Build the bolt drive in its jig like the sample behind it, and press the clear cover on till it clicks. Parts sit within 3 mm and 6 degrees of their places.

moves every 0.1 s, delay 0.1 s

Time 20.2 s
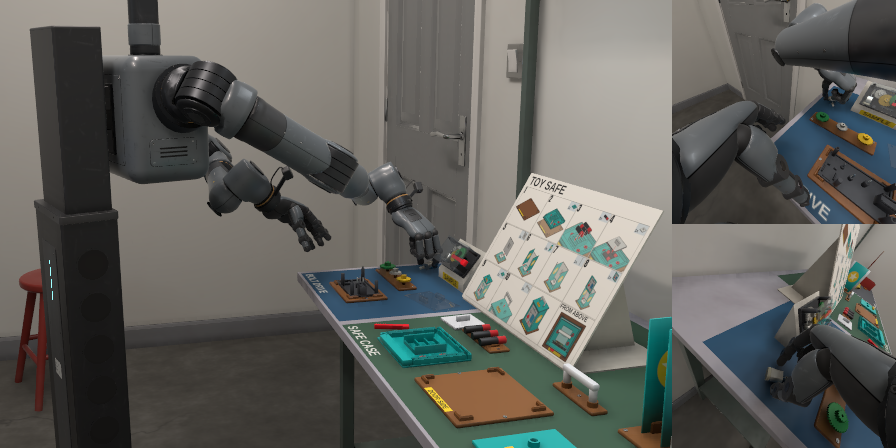C513 R551623699514599510552501415015t516524624i525568625m506544575r487540567e495557635 L486606675553581477470493405096t517513622i529394623m506393625r482393621e417566742

hold
Rt501500500
hold
Rt501501500i500501500
Rt501505500i500497500
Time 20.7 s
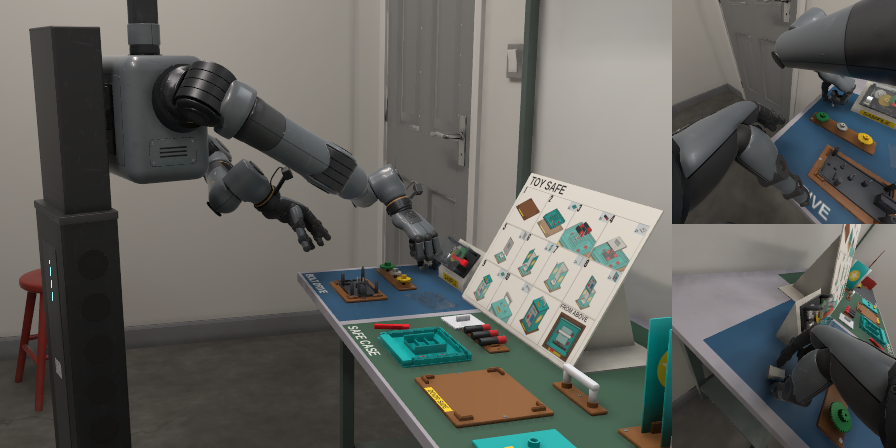C513 R551624700514598510552501415014t516525623i525568625m506544575r487540567e495558635 L486606675553581477470493405096t517513622i529394623m506393625r482393621e417566742

R500500500
hold
Rt500505500i500496500
hold
R500500500t500504500i500496500
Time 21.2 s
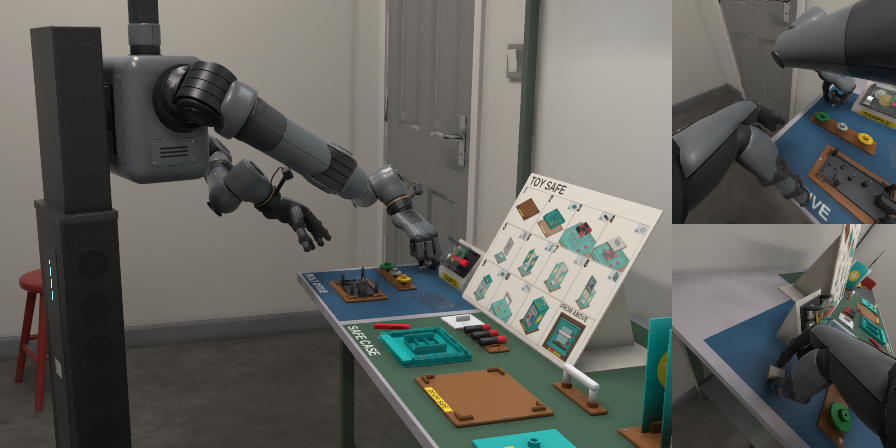C513 R551624700514599510552501415007t517530624i525564625m506544575r487540567e495558635 L486606675553581477470493405096t517513622i529394623m506393625r482393621e417566743

Rt500501500i500499500
Rt501505498i500496498m500500499r500500498
Rt501509497i499492497m500500497r500500497
Rt501510497i499491497
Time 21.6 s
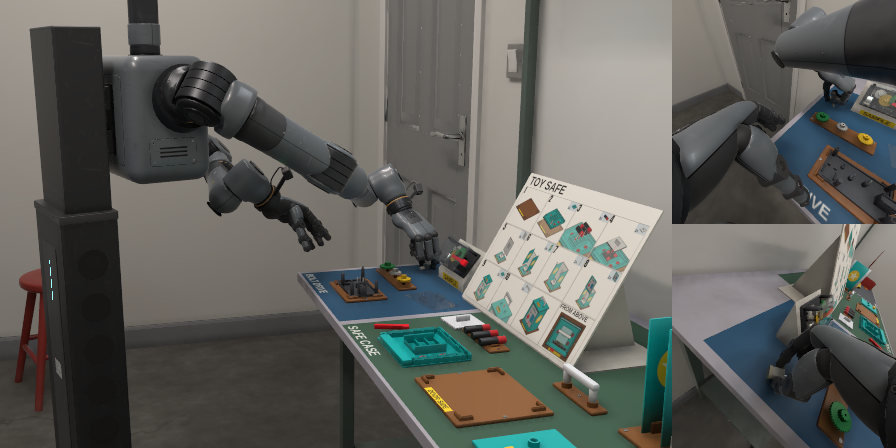C513 R551624700514599510552501415005t517532623i525563624m506544574r487540566e495558636 L486606675553581477470493405096t517513622i529394623m506393625r482393621e417566743

R500498500m500500497r500500497
R500495500m500500497r500500497
R500492500m500500497r500500497
R500490500m500500497r500500497
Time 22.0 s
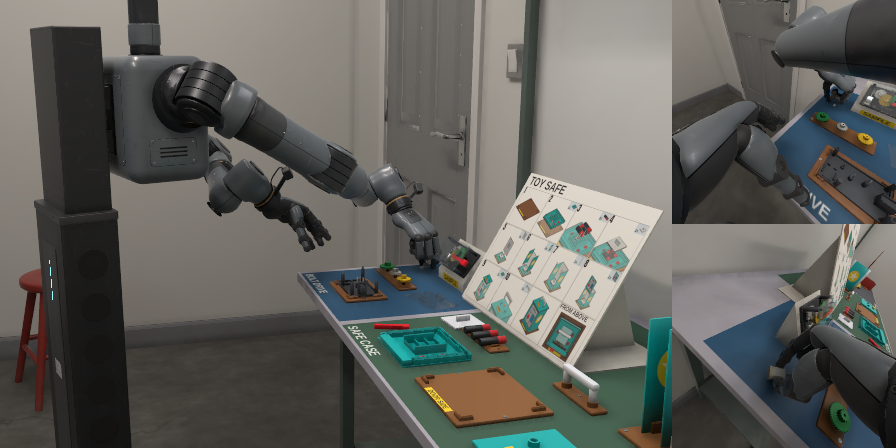C513 R551623700514599510552501415004t516532623i525562624m506544570r487540562e495557635 L486606675553581477470493405096t517513622i529394623m506393625r482393621e417566743

R500489500
R500488500m500500497r500501497
R500491500
hold
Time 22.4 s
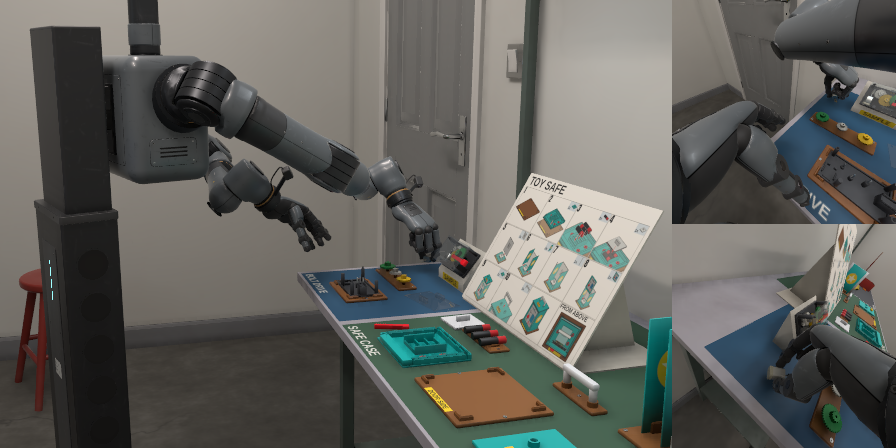C513 R551618700514598510552501415004t516532623i525562624m506544567r487541559e496556634 L486606675553581477470493405096t517513622i529394623m506393625r482393621e417566743

Rm500500497r500501498
hold
hold
R499498500500498500500
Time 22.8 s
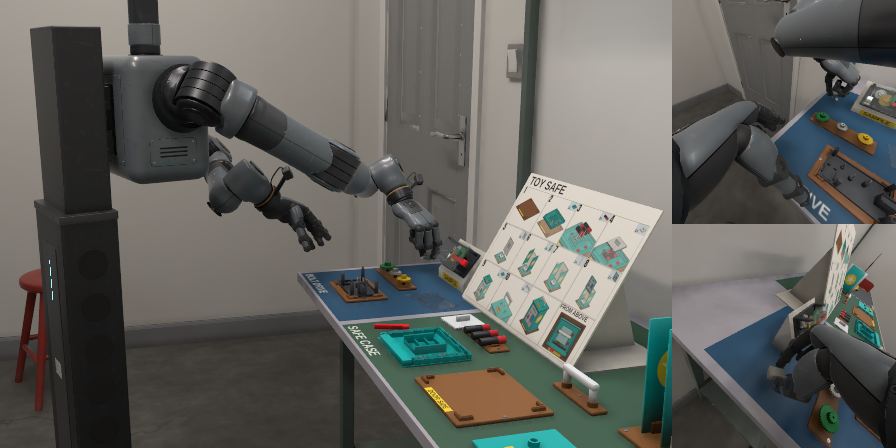C513 R551618700514599510552501415004t516532623i525562624m506544564r487542557e496556634 L486606675553581477470493405096t517513622i529394623m506393625r482393621e417566743

R498495499500495500500
R498492497500492500500e508496484
R497489496500489500500
R496486496500486500500t503509498m500501499r500501500
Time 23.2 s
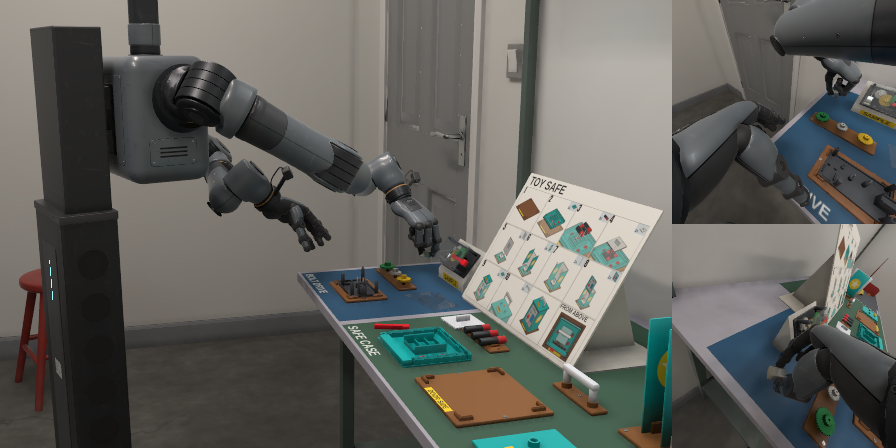C513 R550615699513599511560501420004t516532623i525562624m506544564r487542557e499555628 L486606675553581477470493405096t517513622i529394623m506393625r482393621e417566743

R496484496501483500500
R495483495501482500500
R494484494500481500500
R492486493500481500500
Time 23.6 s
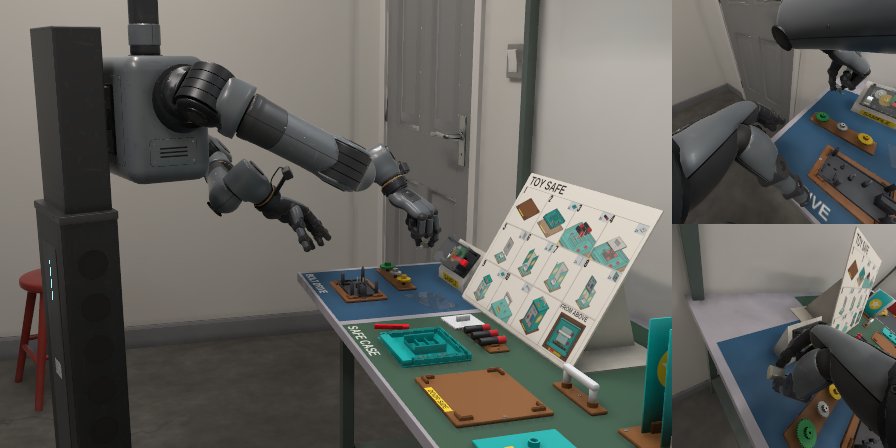C513 R548609697510598515578501437004t517532623i525562624m506545563r486543556e502553616 L486606675553581477470493405096t517513622i529394623m506393625r482393621e417566743

R492488493500481500500e506489472
R491490492500481500500e505488472
R489493491500482500500
R488496490500482500500
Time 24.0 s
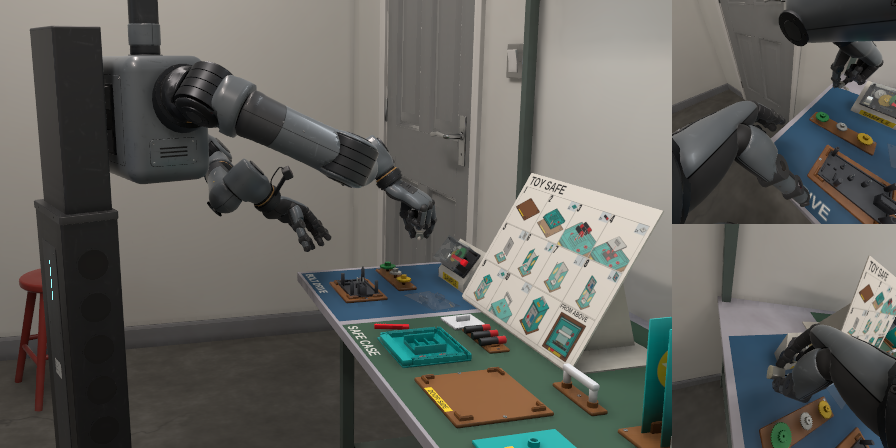C513 R544604694506598517592501462004t517533623i525562624m506545563r486543556e504549603 L486606675553581477470493405096t517513622i529394623m506393625r482393621e417566743

R487497490500481500500
R486498489500481501500
R486499488500482501500
R486500488500481500500
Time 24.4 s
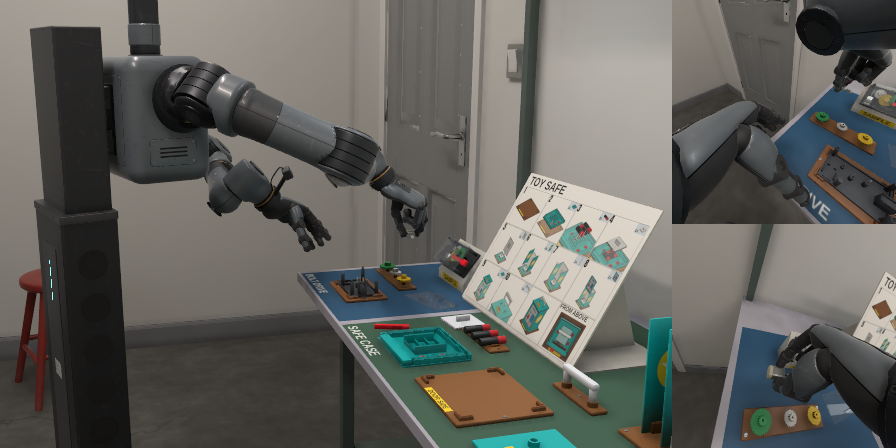C513 R538603689501598518599501489004t517533623i525562624m506545563r486543556e503545591 L486606675553581477470493405096t517513622i529394623m506393625r482393621e417566743

R486500489501481500500e496484473
R486500489501481500500
R486499488500482500500
R485500488500482501500
